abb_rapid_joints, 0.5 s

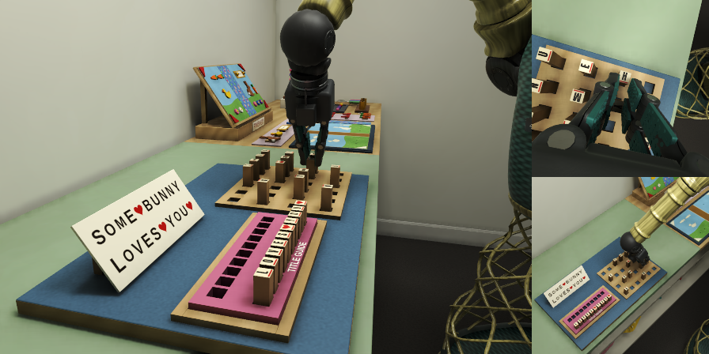R joints 143 -6 25 104 -29 -63 159, 646 -52 847, -18 -39 -90, -90 43 0, 15. Torso joints 462. Camera 866 703 1036, -16 -94 -30, -99 16 1
MoveAbsJ [142.8,-6.3,24.5,104.3,-29.1,-63.3,159.3], vmax, fine, tool0;
g_MoveTo 15.2;
Set_torso [462.1];

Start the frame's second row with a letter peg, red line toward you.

MoveAbsJ [144.8,-5.3,26.7,103.9,-31.4,-65.7,155.4], vmax, fine, tool0;
g_MoveTo 8.2;
Set_torso [461.0];
